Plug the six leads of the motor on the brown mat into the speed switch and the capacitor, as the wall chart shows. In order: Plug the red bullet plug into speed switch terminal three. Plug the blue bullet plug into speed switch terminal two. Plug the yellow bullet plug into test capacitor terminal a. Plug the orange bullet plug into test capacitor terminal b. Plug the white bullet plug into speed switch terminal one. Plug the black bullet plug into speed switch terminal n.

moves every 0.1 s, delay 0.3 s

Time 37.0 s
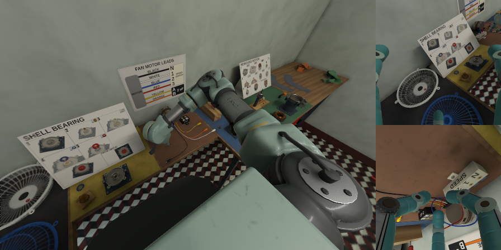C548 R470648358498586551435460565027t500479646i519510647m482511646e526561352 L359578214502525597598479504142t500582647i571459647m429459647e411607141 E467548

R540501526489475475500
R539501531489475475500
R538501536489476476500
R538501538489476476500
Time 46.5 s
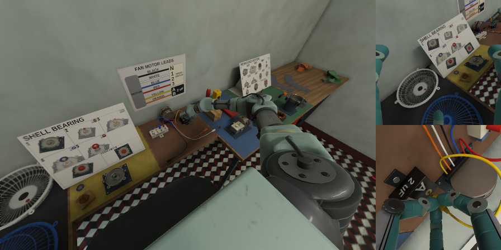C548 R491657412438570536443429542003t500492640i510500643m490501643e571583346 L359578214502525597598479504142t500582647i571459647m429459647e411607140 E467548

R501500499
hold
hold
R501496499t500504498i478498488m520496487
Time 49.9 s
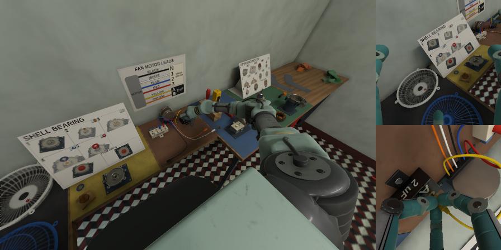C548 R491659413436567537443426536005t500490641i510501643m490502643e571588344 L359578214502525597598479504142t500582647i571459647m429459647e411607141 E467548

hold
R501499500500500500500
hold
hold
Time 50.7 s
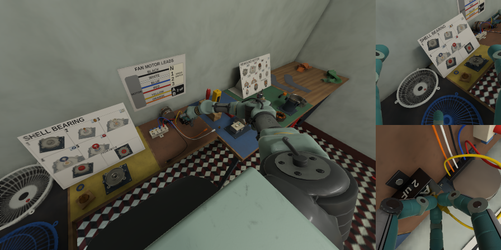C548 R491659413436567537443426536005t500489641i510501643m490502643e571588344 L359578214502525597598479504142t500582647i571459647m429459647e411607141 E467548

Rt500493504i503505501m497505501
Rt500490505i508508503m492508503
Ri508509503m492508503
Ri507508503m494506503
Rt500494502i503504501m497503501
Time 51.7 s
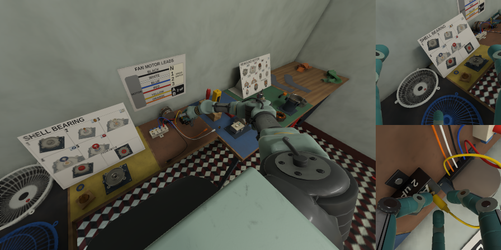C548 R491659413436567537443426536025t500482645i519511646m482511646e572588344 L359578214502525597598479504142t500582647i571459647m429459647e411607141 E467548

R501493498t500492503
R500491499
R499490500t500494502
R499492500
R500494500t500502499
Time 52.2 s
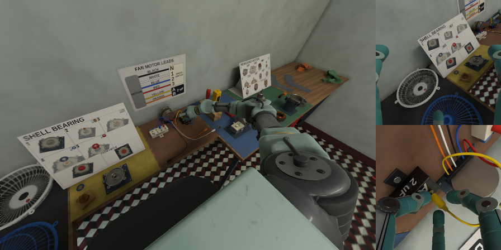C548 R491657413436567537443426536028t500477647i519511646m482511646e572586344 L359578214502525597598479504142t500582647i571459647m429459647e411607140 E467548

Rt500505498
hold
Rt500503499
hold
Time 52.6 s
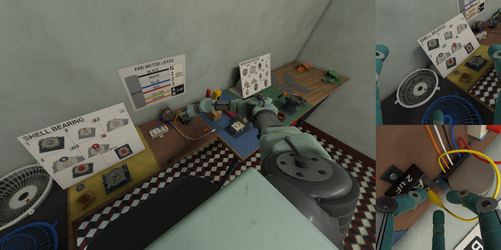C548 R491656413436567537443426536030t500474648i519511646m482511646e572585345 L359578214502525597598479504142t500582647i571459647m429459647e411607140 E467548

hold
hold
R501498499
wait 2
Rt500505500i496498500m504497500
hold
Rt500505500i496498500
Rt500505500i496497500m504498500
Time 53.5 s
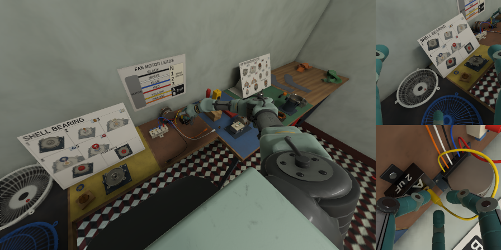C548 R491655413436567537443426536027t500478647i519511646m482511646e572585345 L359578214502525597598479504142t500582647i571459647m429459647e411607140 E467548

Rt500505500i496497500m504498500
Rt500505500i496497500m504498500
Rt500500499i496498500m504497500
Rt500502499i499500500m501499500
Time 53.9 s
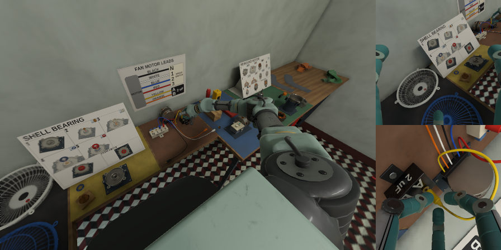C548 R491655413436567537443426536016t500485647i514508646m486508646e572585345 L359578214502525597598479504142t500582647i571459647m429459647e411607140 E467548

Rt500505498i496498498m504498498
Rt500507497i494497496m505497496
hold
R501501499t500505498m505497497
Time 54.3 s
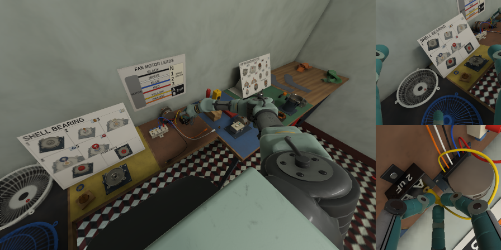C548 R491655413436567537443426536009t500487647i511506647m490506647e572585345 L359578214502525597598479504142t500582647i571459647m429459647e411607140 E467548

R501504499500500499500i496498498
R501507499
R502510499
R503512498m503498499
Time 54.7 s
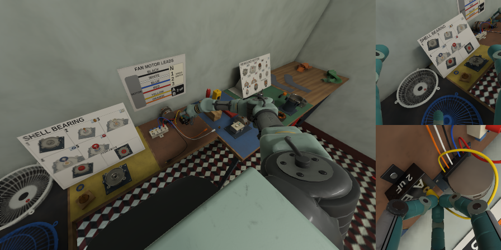C548 R491656413436567537443426536002t500491645i508504644m492504644e572585345 L359578214502525597598479504142t500582647i571459647m429459647e411607140 E467548

R504514497
R505515496
R505514496499499499500
R505513496
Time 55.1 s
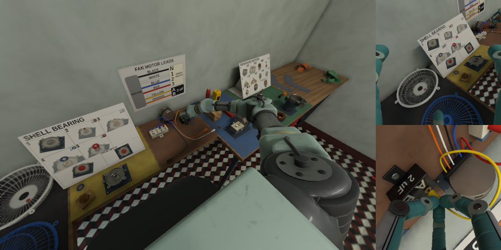C547 R491657414436567538443426536002t500493644i509506645m493506645e572587345 L359579215502525597598479504142t500582647i571459647m429459647e410607141 E467548

hold
hold
hold
R501500501500500500500
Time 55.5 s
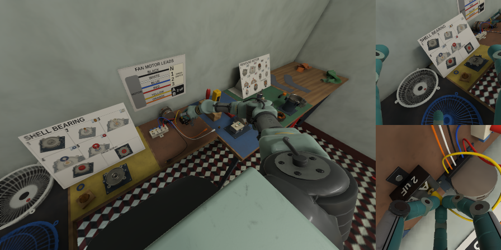C547 R492657413435566538444425535005t500494644i509510645m492510645e573588344 L359579215502525597598479504142t500582647i571459647m429459647e410607142 E467548

hold
hold
hold
hold
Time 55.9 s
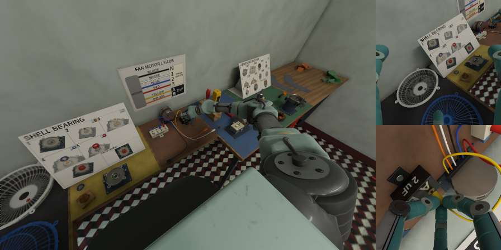C547 R492657413435566538444425535004t500494644i509508645m492508645e573588344 L359579215502525597598479504142t500582647i571459647m429459647e410607141 E467548

R502499498
R502497498t500498501i498498499m501498499
R500500498499500498500t500492501i504501500m495501500
R499504498498500497500t500487502i509504502m490505502
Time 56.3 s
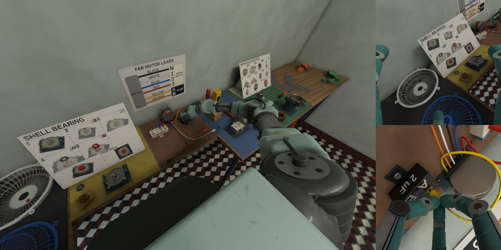C548 R492656413435566538445424535002t500493644i509506645m492506645e573587344 L359578214502525597598479504142t500582647i571459647m429459647e411607141 E467548

R497502498t500488502i510505502m489506502
R497497500t500492501i509505502m491505502
R498494500i504502500m496502500
Ri501501500
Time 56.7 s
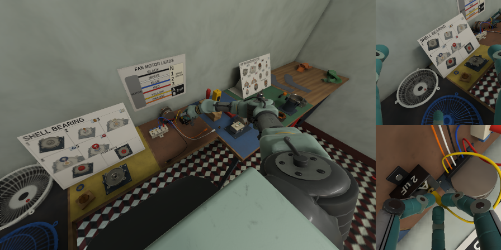C548 R492657412436568537443426536020t500482646i515509646m485509646e573586344 L359578214502525597598479504142t500582647i571459647m429459647e411607140 E467548

Ri499500500
Rm501500500
hold
hold
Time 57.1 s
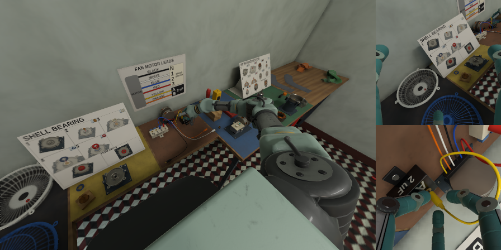C548 R491656413437568537442427537027t500479646i519511647m481511646e572585345 L359578214502525597598479504142t500582647i571459647m429459647e411607140 E467548

Rt500505500i495497500m504498500
hold
Rt500505500i495497500m504498500
Rt500505500i495497500m504497500
Rt500505500i495497500m504497500
Rt500505500i495497500m504497500
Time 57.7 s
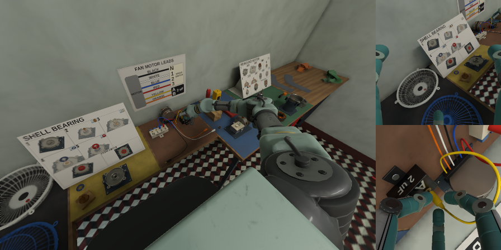C548 R491656413437568537442427536018t500483647i514508647m485509646e572585345 L359578214502525597598479504142t500582647i571459647m429459647e411607140 E467548

Rt500504500m504498500
Rt500502499i497498498m502499499
Rt500504497i493496495m506496496
Rt500505497i492495495m507496496
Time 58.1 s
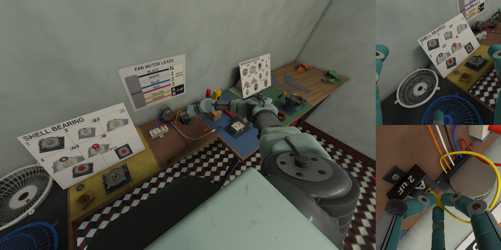C548 R491656413437568537442427536010t500488647i510506648m488507647e572585345 L359578214502525597598479504142t500582647i571459647m429459647e411607140 E467548

R500499500t500505498m508496496
R500500500500499501500
R500503500
R501506499
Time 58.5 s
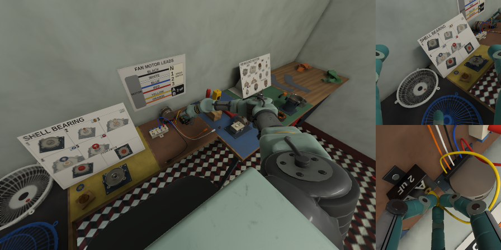C548 R491656413437568537442427536006t500489646i509505646m489506646e572585345 L359578214502525597598479504142t500582647i571459647m429459647e411607140 E467548

R502509499
R502511498i493496497
R503513497m507495496
R505513496m507494496
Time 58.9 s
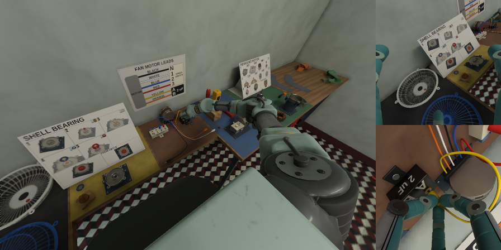C547 R491657413436567537443426536006t500491645i509506646m490507646e572587345 L359578214502525597598479504142t500582647i571459647m429459647e411607141 E467548

R505513496t500501500i493493496
hold
Rt500501499m507493496
R503511497
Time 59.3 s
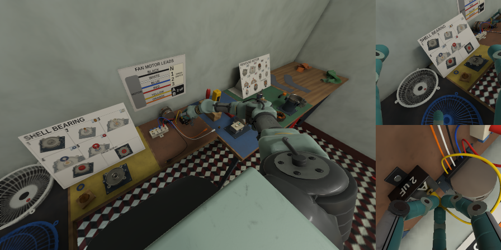C547 R492658413435566537444425535007t500493645i509509647m489509647e572588344 L359579215502525597598479504142t500582647i571459647m429459647e410607142 E467548

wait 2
R503512497
R502513497
hold
R502513497
hold
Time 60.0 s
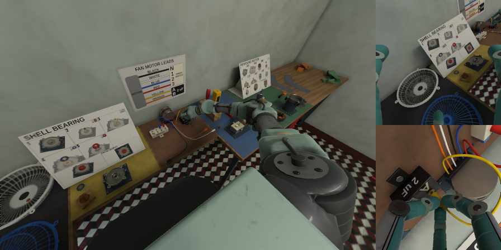C547 R492658413435566537444425535007t500494644i509509647m489510647e573589344 L359579215502525597598479504142t500582647i571459647m429459647e410607142 E467548

R500504499i492497496m507495497
Rt500498501i495500498m503499499
R501498499500500500500
hold
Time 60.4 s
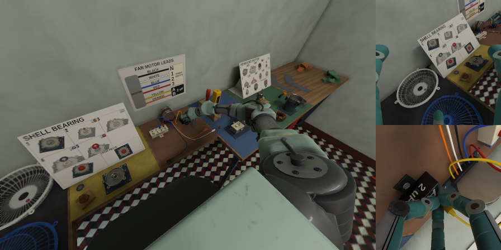C548 R492661412436567536443426536002t500494644i510503646m490505645e572590343 L359578214502525597598479504142t500582647i571459647m429459647e411606140 E467548

hold
Rt500498501
hold
hold
R501497499t500497502i497500499m502500499
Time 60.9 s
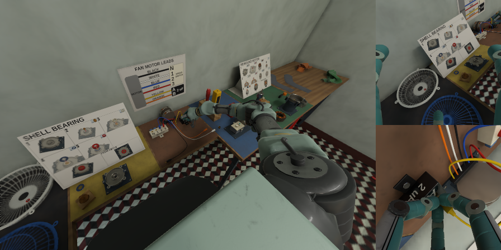C548 R493661412436568536443426536003t500493644i509503646m490505646e572590343 L359578214502525597598479504142t500582647i571459647m429459647e411607140 E467548

R502496498t500492502i502503500m498502500
R503494498t500489502i506506500m495504500
R502492498t500489502i507506500m494505501
R501492499500499498500t500490502m495504501
R499491500500498496500t500491503
R498492502500498495500t500493502
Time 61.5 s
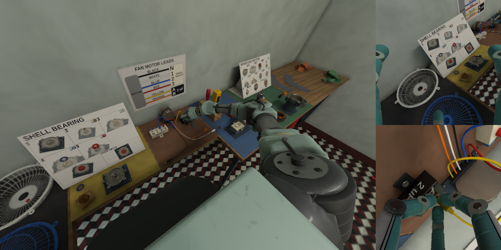C548 R493660412436567536443426536014t500486645i513508646m486507646e573589343 L359578214502525597598479504142t500582647i571459647m429459647e411607140 E467548

R496495503
R496497503t500497501
R496500502t500501500
Rt500503499
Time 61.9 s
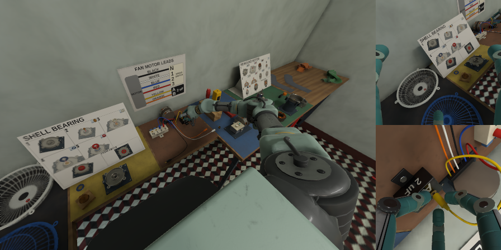C548 R492658412438570535439429535024t500478647i516509646m484510647e572586344 L359578214502525597598479504142t500582647i571459647m429459647e411607140 E467548

hold
hold
R500498499t500501500
hold
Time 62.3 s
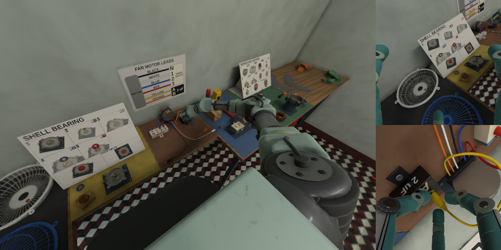C548 R491658413438570535439429535023t500480646i517509646m484510647e571586345 L359578214502525597598479504142t500582647i571459647m429459647e411607140 E467548

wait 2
R501499500t500505500i496498500m504497500
R500499501
Rt500505500m504497500
Rt500505500i496498500m505498500
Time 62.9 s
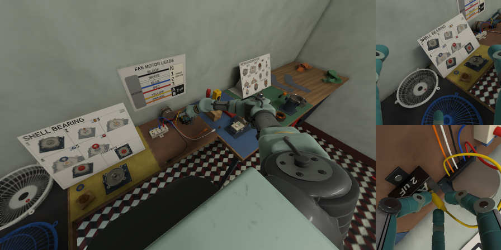C548 R491658413438570535439429535021t500482647i516509646m484509647e571586345 L359578214502525597598479504142t500582647i571459647m429459647e411607140 E467548

Rt500499500i496498500
Rt500505497i493496496m507496496
Rt500506496i493496495m507495495
Rt500509497i491495495m510495495
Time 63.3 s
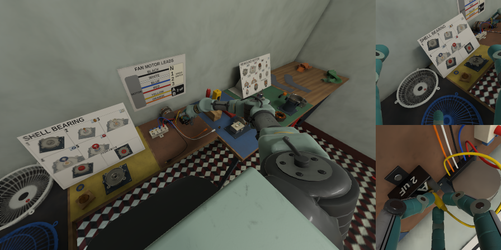C548 R491658413438570535439429535013t500486647i513508647m488507647e570586345 L359578214502525597598479504142t500582647i571459647m429459647e411607140 E467548

Rt500509497i490495495m510495495
Rt500509497i489494495m511494494
Rt500509496i487493494m512493493
Rt500510495i486493493m514493492
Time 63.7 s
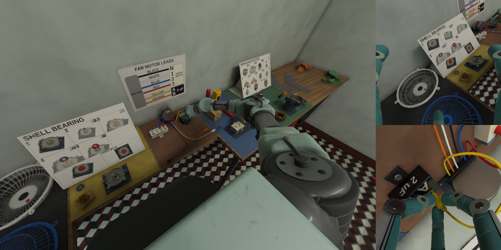C548 R491658413438571535439429535010t500487646i512507646m489506647e570586345 L359578214502525597598479504142t500582647i571459647m429459647e411607140 E467548

R500499499t500511495i486492492m515492492
R501501499t500512494i485492491m516492491
R501503499i484491490m517491490
R501505499t500513493i483491489m518491489
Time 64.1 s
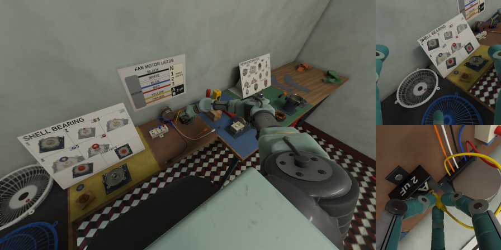C548 R491658413438571535439429535009t500488646i511506646m489506646e570586345 L359578214502525597598479504142t500582647i571459647m429459647e411607140 E467548

R502507499t500513493i482490488m519490488
R502509498t500514493i481489488m520489487
R502510498t500514493i480488487m521488486
Ri479487486m522487485
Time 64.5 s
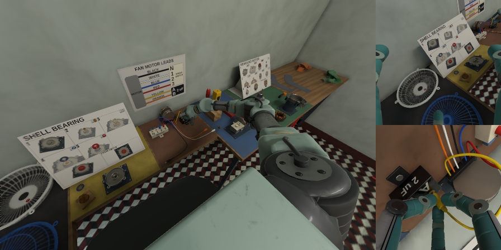C547 R491658413438570535439429535008t500489645i511507646m489506646e570587345 L359578214502525597598479504142t500582647i571459647m429459647e411607141 E467548

Rt500513492i478485484m523487483
R500504499500500500500t500509495i476488483m524491484
R500503499t500510494i477491485
Rt500511493i476491484m524492484
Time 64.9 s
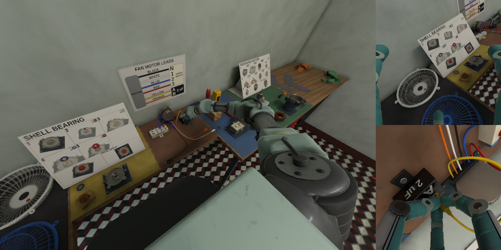C547 R492660413438570535439429535000t500496643i510503645m491502645e570588345 L359578215502525597598479504142t500582647i571459647m429459647e410607141 E467548

Ri477490484m523490484
R500502499t500505497i488495494m512496494
R500501499t500499500i500499500m500499500
R500500499t500498500i501501500m499501500
R500499499t500497500i503502500m498501500
R500497500t500496500i503503500m497502500
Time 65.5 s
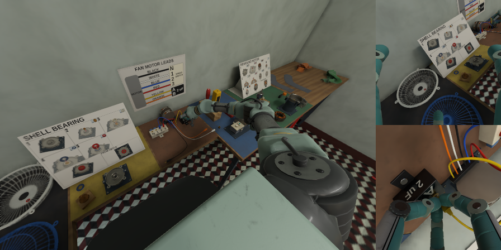C547 R492660413438570536439429535000t500496642i510503645m491503645e570588345 L359578215502525597598479504142t500582647i571459647m429459647e410607141 E467548

R500494499t500493502i505505501m495504501
R501492499500499499500t500492503i506506502m494506501
R502490497500498498500t500492503i504505501m496505501
R502488498500496494500i501502501
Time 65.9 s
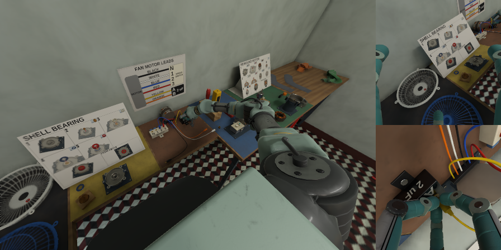C548 R492660413438570535439429535008t500491643i513505645m488504645e570588344 L359578214502525597598479504142t500582647i571459647m429459647e411607140 E467548

R500486499499494491500t500496501
R497486501498492486500m500501500
R496488502498490483500
R495490502498488479500
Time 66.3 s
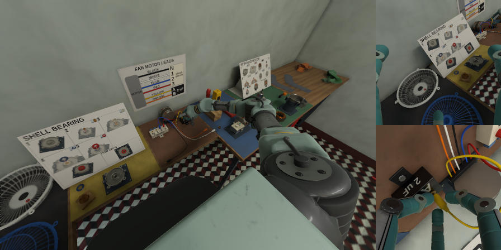C548 R492657412440572534436431533022t500483646i517510647m483509646e571585345 L359578214502525597598479504142t500582647i571459647m429459647e411607140 E467548

R496492502498486477500
R496493502497485475500
R496495502497484474500
R496496501497484474500
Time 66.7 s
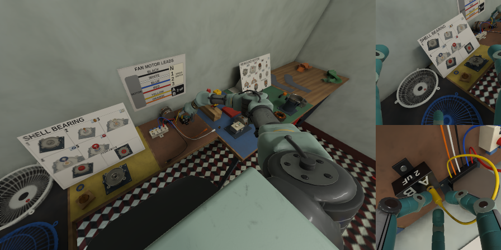C548 R491655413451583526421445526022t500481646i517510647m483510646e563580349 L359578214502525597598479504142t500582647i571459647m429459647e411607140 E467548

R496497501497484474500
R497497500497486476500
R498498500498488479500
R499497500499491485500
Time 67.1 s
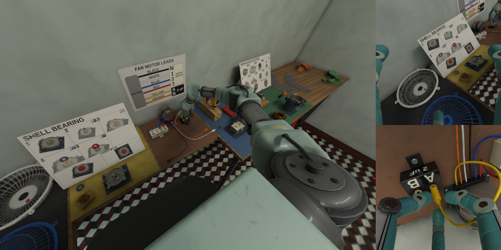C548 R490654413472595517405470512022t500481646i517510647m483510646e547576352 L359578214502525597598479504142t500582647i571459647m429459647e411607140 E467548

R500498499499495491500
hold
hold
hold
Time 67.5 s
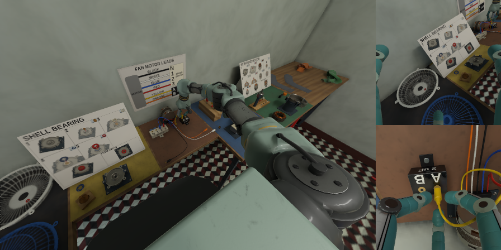C548 R490654413492599512400492500022t500481646i517510647m483510646e534575351 L359579214502525597598479504142t500582647i571459647m429459647e411607140 E467548

hold
R502500500t500505500i495497500m504498500
R503501500
Ri495497500m504498500
R503501499t500505500i495497500m504497500
